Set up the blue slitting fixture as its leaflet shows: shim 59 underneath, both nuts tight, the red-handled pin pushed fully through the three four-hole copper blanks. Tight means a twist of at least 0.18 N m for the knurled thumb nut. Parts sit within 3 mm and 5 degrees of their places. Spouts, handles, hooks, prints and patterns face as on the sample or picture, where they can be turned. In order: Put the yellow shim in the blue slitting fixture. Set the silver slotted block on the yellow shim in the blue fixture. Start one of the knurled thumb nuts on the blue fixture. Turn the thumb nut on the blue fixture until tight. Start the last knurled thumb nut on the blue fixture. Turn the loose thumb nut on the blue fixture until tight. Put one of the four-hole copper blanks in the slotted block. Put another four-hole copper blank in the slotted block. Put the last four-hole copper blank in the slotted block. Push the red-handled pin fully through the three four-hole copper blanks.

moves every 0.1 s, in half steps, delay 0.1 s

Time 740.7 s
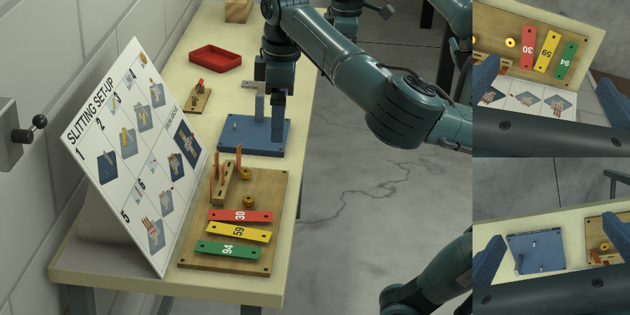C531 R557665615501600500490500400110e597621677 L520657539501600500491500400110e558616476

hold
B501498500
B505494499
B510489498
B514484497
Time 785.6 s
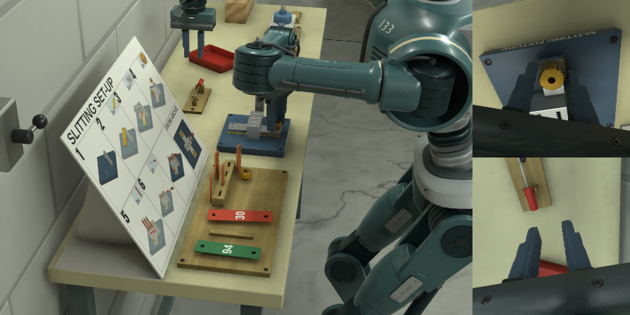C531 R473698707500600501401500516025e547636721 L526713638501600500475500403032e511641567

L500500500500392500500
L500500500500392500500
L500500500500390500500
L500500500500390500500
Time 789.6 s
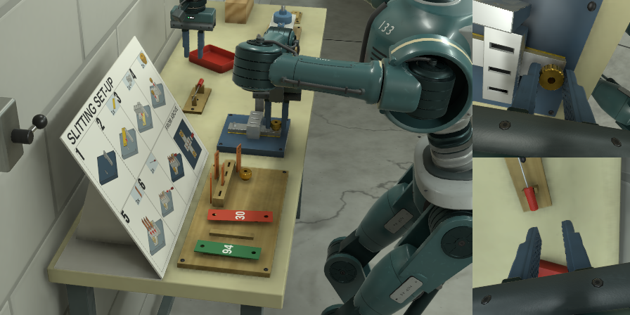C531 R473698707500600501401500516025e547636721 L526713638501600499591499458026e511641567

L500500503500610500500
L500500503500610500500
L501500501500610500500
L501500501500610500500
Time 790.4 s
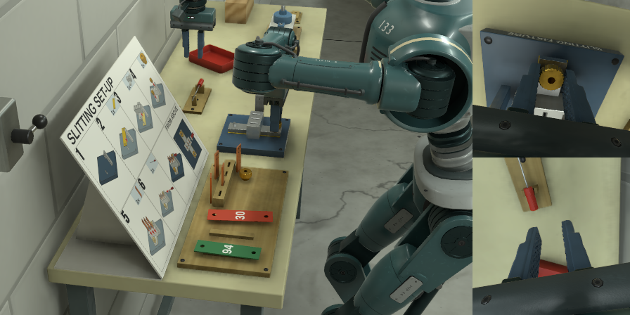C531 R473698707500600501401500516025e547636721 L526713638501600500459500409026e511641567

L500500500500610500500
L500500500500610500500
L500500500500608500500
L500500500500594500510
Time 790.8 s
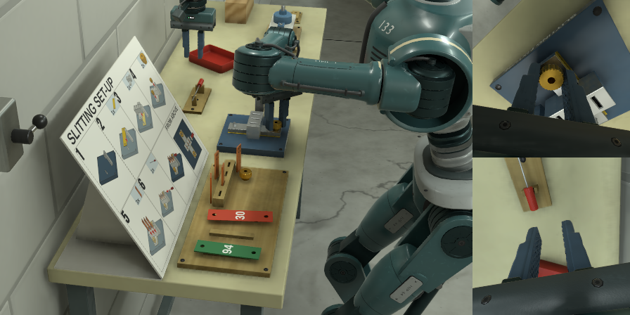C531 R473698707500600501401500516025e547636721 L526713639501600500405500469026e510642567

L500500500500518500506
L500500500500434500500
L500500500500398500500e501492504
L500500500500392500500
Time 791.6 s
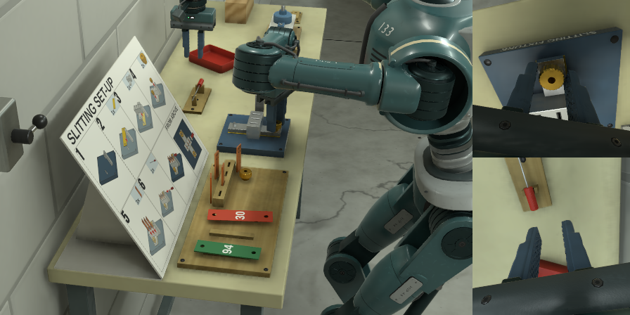C531 R473698707500600501401500516025e547637721 L526713639500600499465500406032e511641567

L500500500501392499500
L500500500501392499500
L501500499500390500500
L500500500500390500500
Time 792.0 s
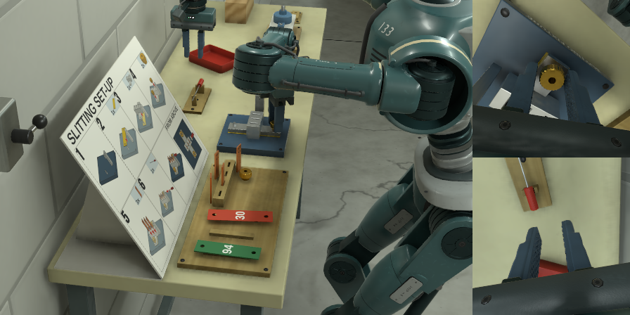C531 R473698707500600501401500516025e547637721 L526713639501600500545499411032e511641567

L500500500500392500500
L500500500500392500500e500492500
L500500500500390500500
L500500500500390500500
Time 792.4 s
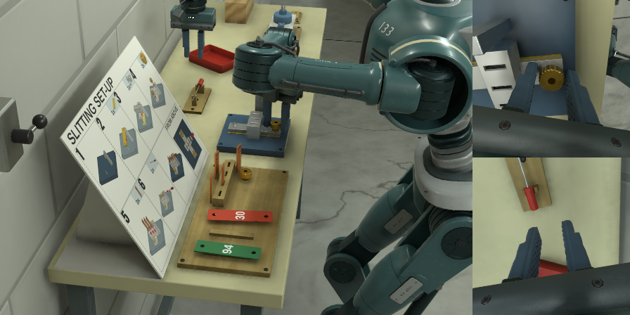C531 R473698707500600501401500516025e547636721 L526713639501600500596499474032e511640567

L500502500500392500500
L500500500500392500500
L500500500500390500500
L500500500500390500500e501490504
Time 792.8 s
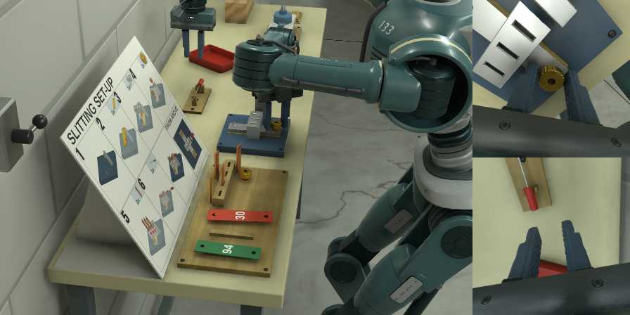C531 R473698707500600501401500516025e547636721 L526713638501600500584499554032e511640567

L500500500500392500500
L500498500500392500500
L500500500500390500500
L500500500500390500500
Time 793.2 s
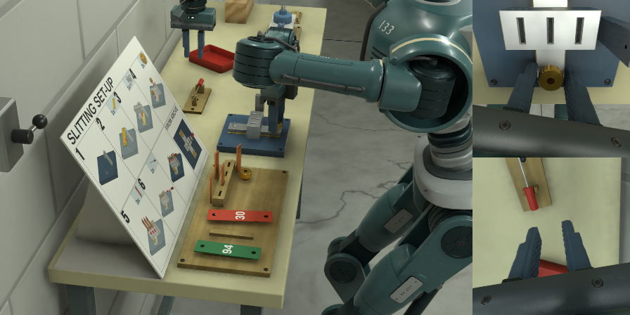C531 R473698707500600501401500516025e547636721 L526713638501600500507500600032e511638567

L500500500500390500500
L500500500500392500500
L500500500500392500500
L500500500500398500500e501492504
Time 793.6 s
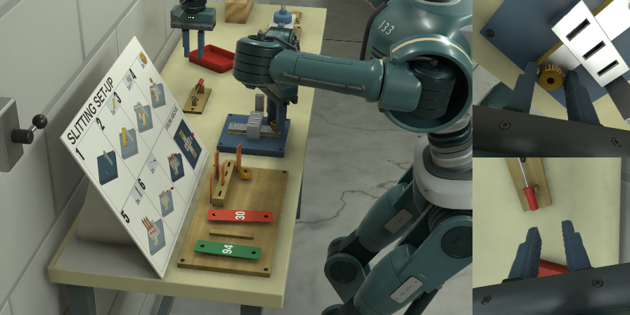C531 R473698707500600501401500516025e547636721 L526713639500600500431500572032e511638568

L500500500500436500500
hold
hold
hold
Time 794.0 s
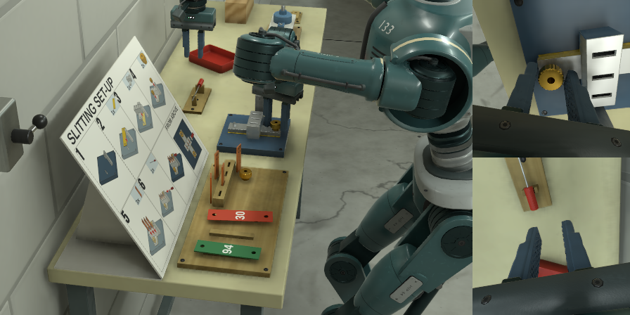C531 R473698707500600501401500516025e547636721 L526713639500600500413500550032e511637568

L500500500500546500488
L500500500500592500500
L500500500500608500500
L499500501500610500500
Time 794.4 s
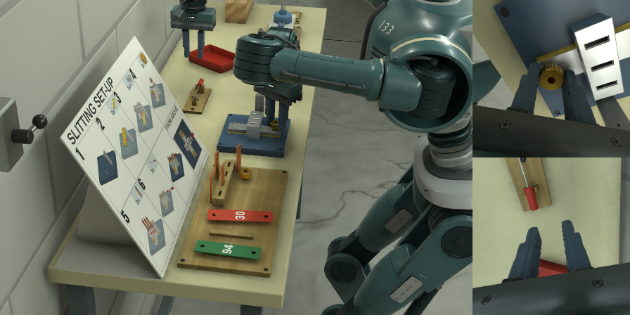C531 R473698707500600501401500516025e547636721 L526713638501600500443501582026e511638568

L499500501500610500493
L499500501500610500504
L499500501500608500500
L499500501500608500500
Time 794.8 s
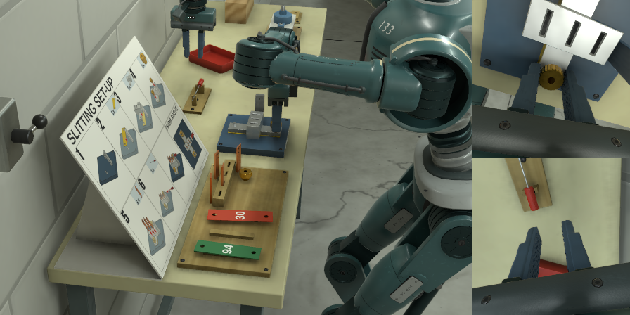C531 R473698707500600501401500516025e547636721 L526713638501600500523500597026e511639567

L499500501500610500500
L499500501500610500500e500500500
L499500501500610500500
L499500501500606500500
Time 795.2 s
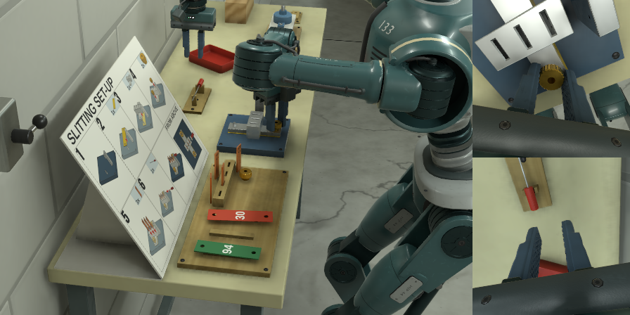C531 R473698707500600501401500516025e547636721 L526713638501600500587499549026e511640567

L500500500500468500500
hold
hold
hold
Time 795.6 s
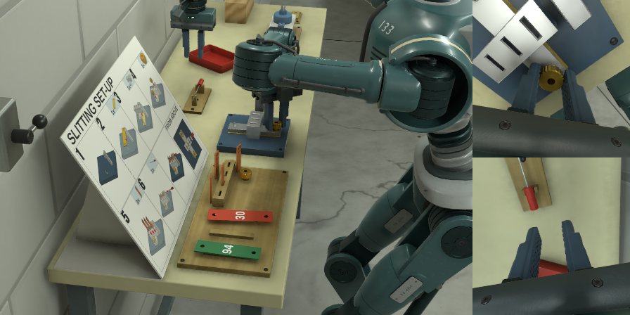C531 R473698707500600500401500516025e547636721 L526713639501600500585499552026e511640567

hold
L501500499500514500490
L501500499500530500500
L501500499500538500500
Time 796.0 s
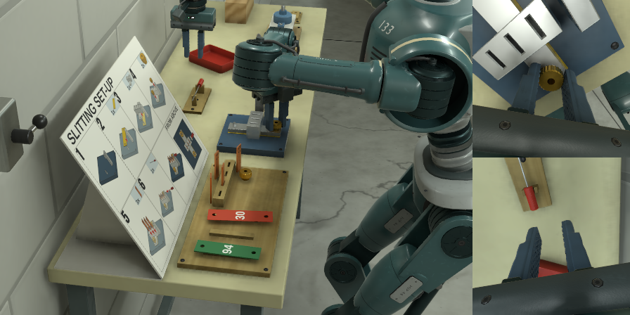C531 R473698707500600500401500516025e547636721 L526713639501600500590499544026e511640567

L501500499500538500500
L501500499500524500500
hold
L501500499500506500500
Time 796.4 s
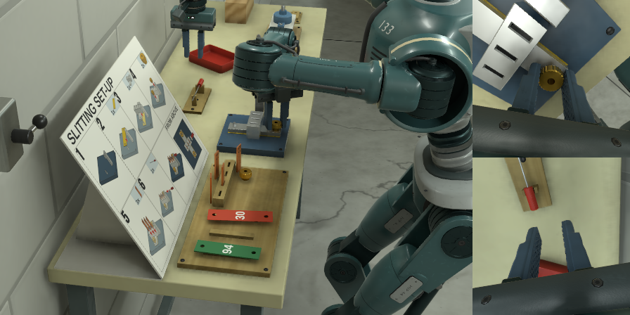C531 R473698707500600501401500516025e547636721 L526713639501600500596499529026e511640567

hold
hold
L501500499500504500511
hold
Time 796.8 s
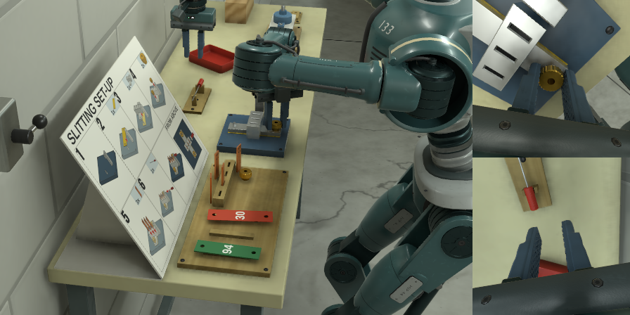C531 R473698707500600501401500516025e547636721 L526713639501600500596499529026e511640567

hold
hold
hold
hold
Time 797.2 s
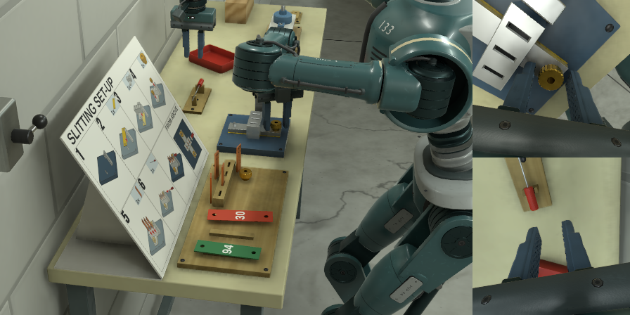C531 R473698707500600501401500516025e547636721 L526713638501600500596499527037e511640567

L501480496500496500500
L503460489500490500500
L501450459500472500500
L494450425500452500500
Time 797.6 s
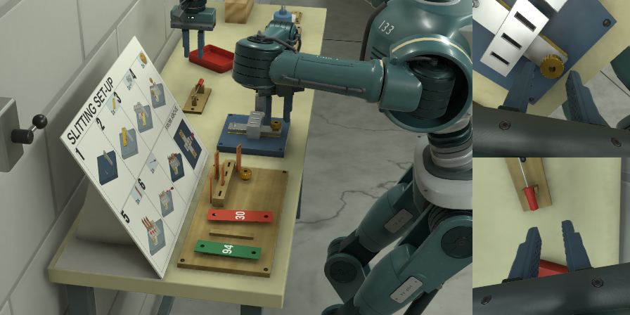C531 R473698707500600500401500516025e547636721 L526704632501600500591499542037e510636562

L477464397500440500500
L461482382500434500500e515478378
L450498379500432500500
L441508382500434500500
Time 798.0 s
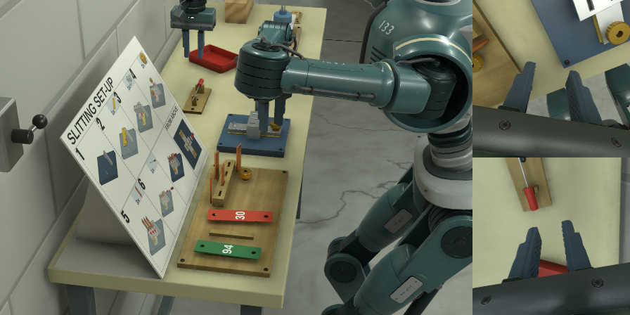C531 R473698707500600500401500516025e547636721 L517701607500600501559499580037e513632536

L440518398499440499500
L443524418499448499500
L452522449499462501500
L464518477499474501500
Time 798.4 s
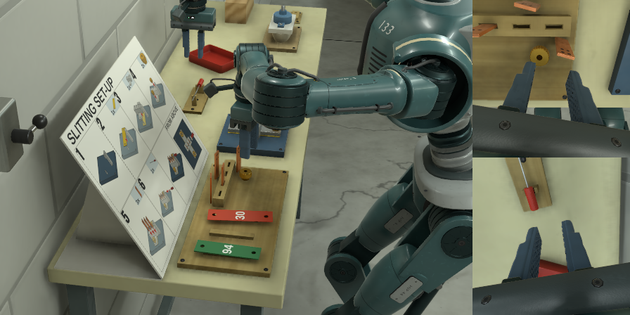C531 R473698707500600501401500516025e547636721 L507705592500600501530499595037e520635519

L481510493
L493504499
L499500499500500500500
L500500500
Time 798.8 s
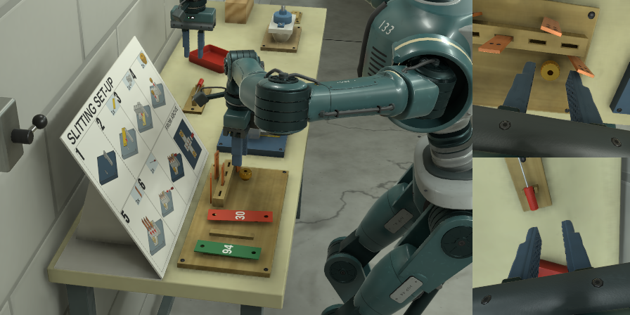C531 R473698707500600501401500516025e547636721 L504706591500600500525500597037e520636519

hold
hold
hold
hold
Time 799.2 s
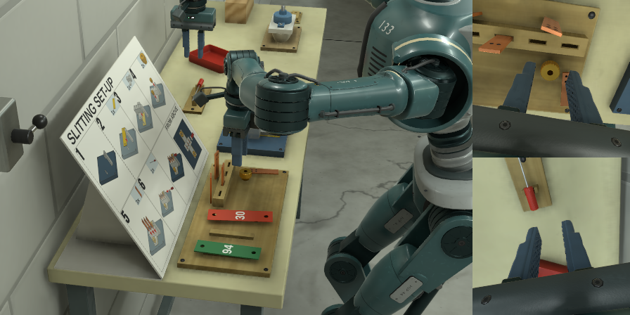C531 R473698707500600501401500516025e547636721 L504706591500600500525500597037e520636519

hold
L508512500
L516526498
L514532497
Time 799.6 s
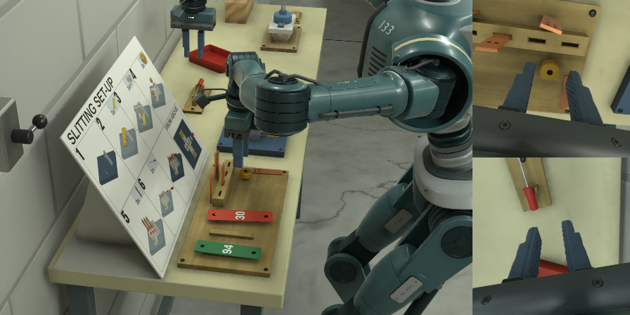C531 R473698707500600501401500516025e547636721 L506709591500600500525500597037e519637519

L511532497
L507530498e497506506
L506524500e497504506
L503512500
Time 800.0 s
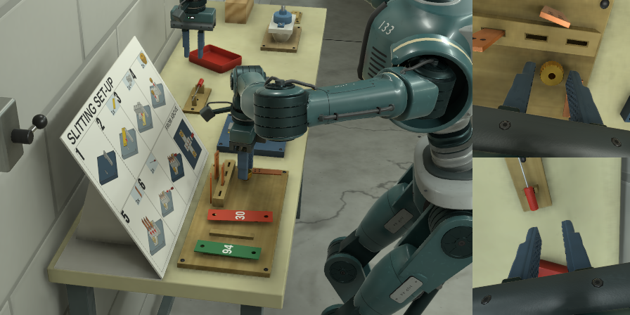C531 R473698707500600501401500516025e547636721 L508715591500600500525500597037e519639519

hold
hold
hold
L500500500500500500483
hold
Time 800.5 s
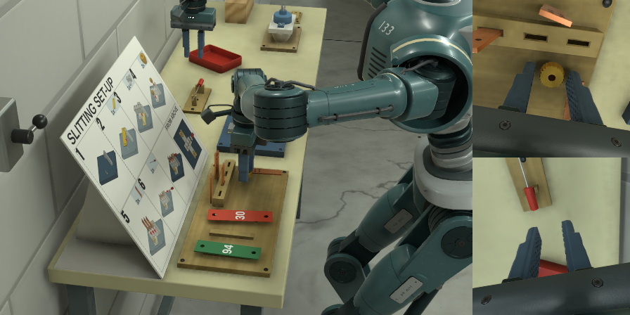C531 R473698707500600501401500516025e547636721 L508716590500600500525500597035e519639519

hold
hold
hold
L500500500500500500493
L500500500500500500504
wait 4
L501484501500496500500
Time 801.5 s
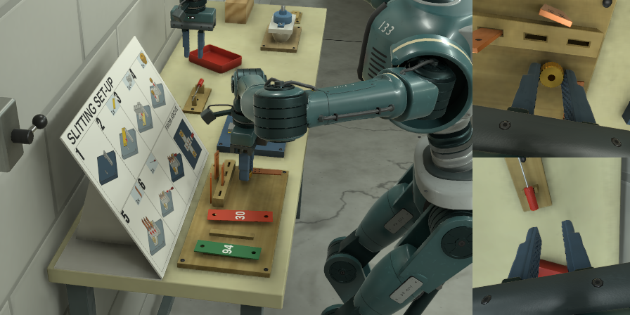C531 R473698707500600501401500516025e547636721 L508716590500600500525500597026e519639519

L509468503500488500500
L526456511500466500500
L539450526500442500500
L542450552499424499500
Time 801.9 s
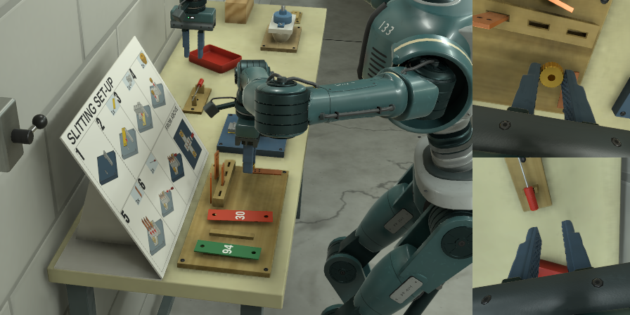C531 R473698707500600501401500516025e547636721 L512709592500600500506500600026e519635520

L535454576500414497500e473468571
L520466592501410499500e472470590
L505476599500408500500
L493488602500408500500
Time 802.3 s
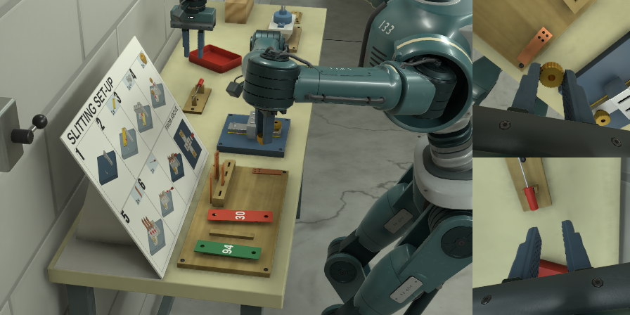C531 R473698707500600501401500516025e547636721 L518700609500600499444501583026e513629539

L482496602503410500500
L469506598503416500500
L459516591501426501500
L450526574500456500500
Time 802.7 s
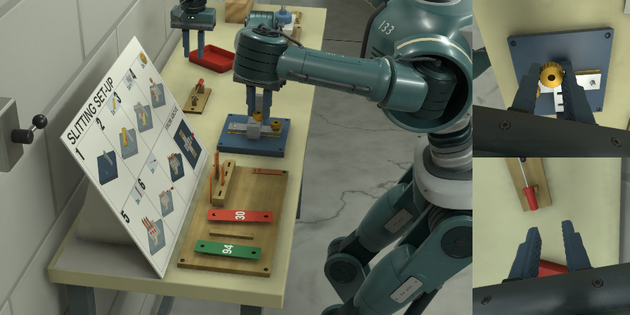C531 R473698707500600501401500516025e547636721 L513700631501600499405501532026e511630561

L446532556
L453530532501498501500
L465522513
L480512503
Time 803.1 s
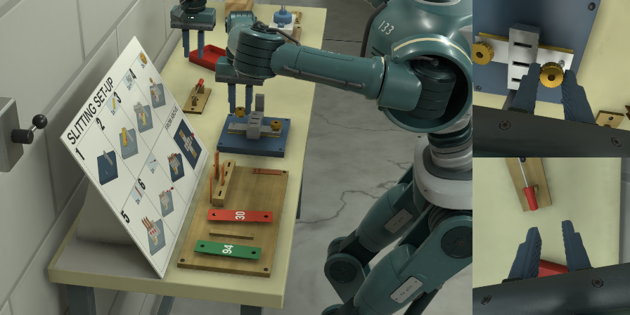C531 R473698707500600501401500516025e547636721 L503706642501600499402501519026e512636570

L494504500
hold
hold
hold
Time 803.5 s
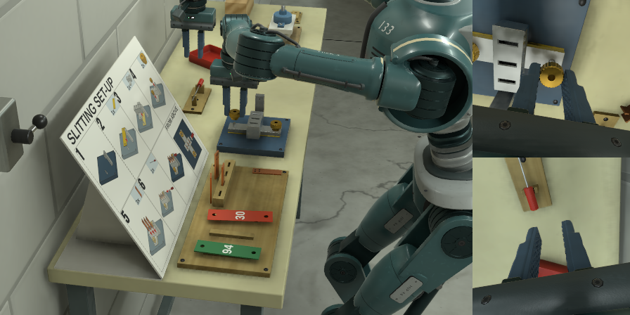C531 R473698707500600501401500516025e547636721 L502707642501600500402501519026e511636570

L499506499
L500512500
L500514500
L500514500
L500512500
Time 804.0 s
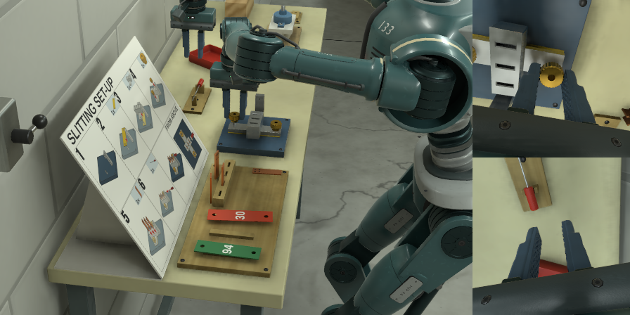C531 R473698707500600501401500516025e547636721 L502710642501600500402501519026e511638570

L500510500
L500508500
hold
hold
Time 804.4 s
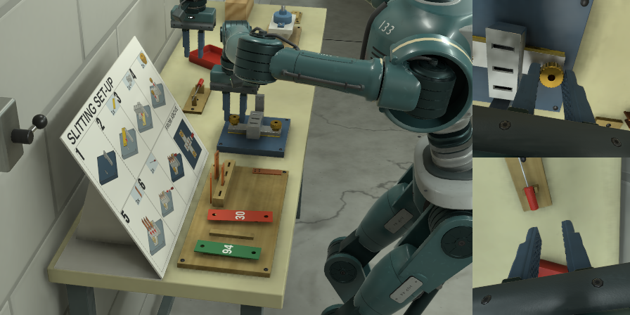C531 R473698707500600501401500516025e547636721 L502711643501600500402501519026e511638570

L499506499500546500500
L499506499500592500500
L499506499500608500500
L499506499500610500500
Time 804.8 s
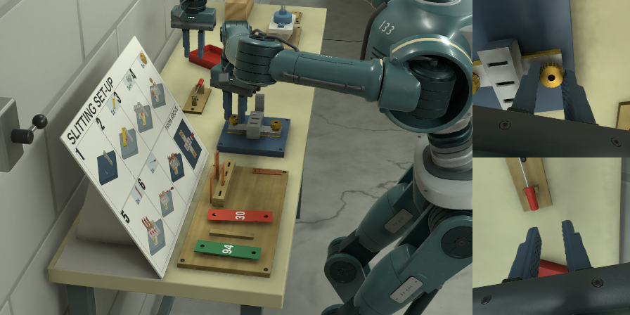C531 R474698707500600501401500516025e547636721 L502711643501600500426501567026e511639570

L499506499500610500500
L499506499500610500500
L497506500500610500500
L497506500500610500500
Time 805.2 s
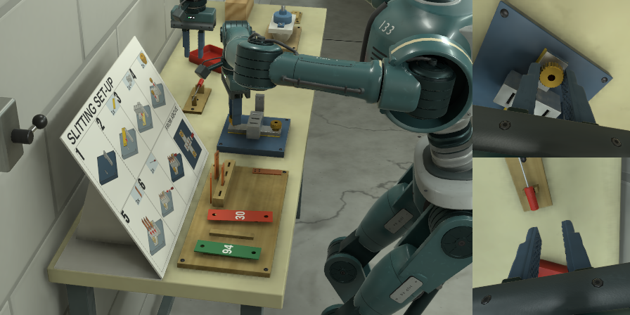C531 R473698707500600501401500516025e547636721 L502711642501600500500500600026e511641570

L497506500500610500500
L497506500500610500500
L497506500500610500500
L499506501500610500500
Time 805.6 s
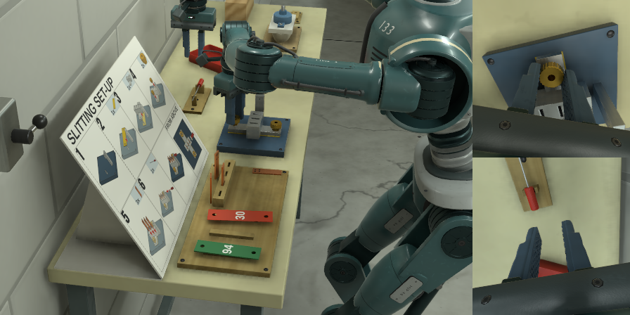C531 R473698707500600501401500516025e547636721 L502711642501600500573499568026e511642569

L499506501500610500500
L499506501500612500500
L499506501500610500500
L500506503500610500500e500502503
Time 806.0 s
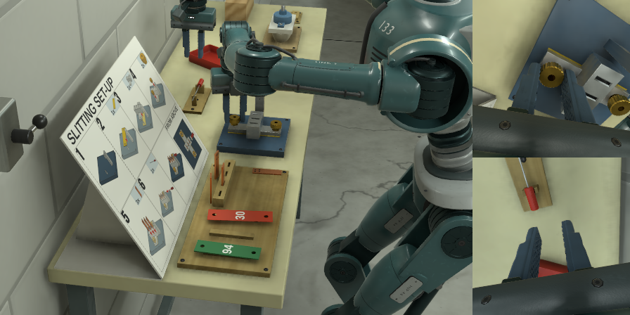C531 R473698707500600501401500516025e547636721 L501711642501600500598499482026e511644569

L500506503500610500500
L500506503500610500500
L500506503500612500500
L501506501500612500500
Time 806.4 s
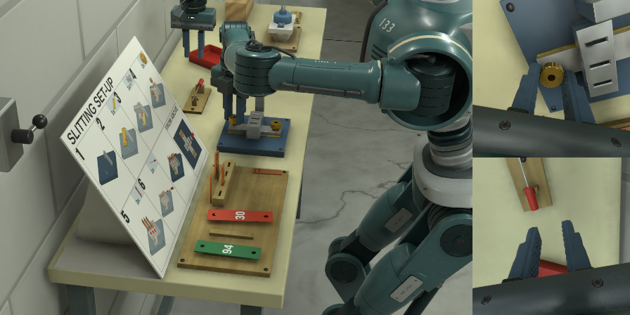C531 R473698707500600501401500516025e547636721 L501711642501600500561499421026e511644569

L501506501500610500500
L501506501500610500500
L501506501500610500500
L501506501500610500500
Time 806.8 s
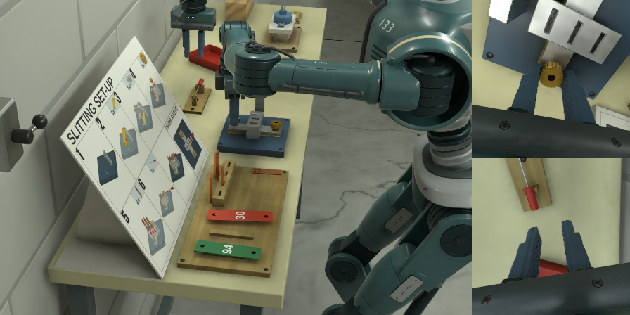C531 R473698707500600501401500516025e547636721 L501711642501600500483500401026e511644569

L503506500500612500500
L503506500500610500500
L501506499500610500500
L501506499500596500510
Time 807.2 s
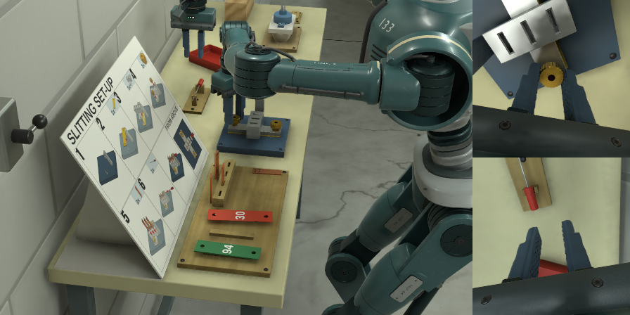C531 R473698707500600501401500516025e547636721 L501711643501600500416500446026e511645569

L501506499500518500506
L501506499500436500500
L500500500500400500500
L500500500500392500500
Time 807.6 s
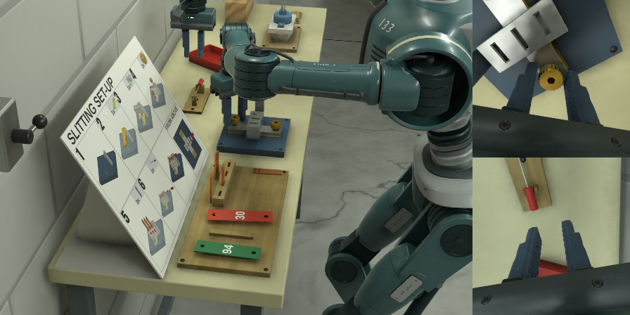C531 R473698707500600501401500516025e547636721 L502712642501600500432500426032e511645569

L499500501500390500500
L499500501500390500500e497492500
L500500500501390501500
L501498499500390500500
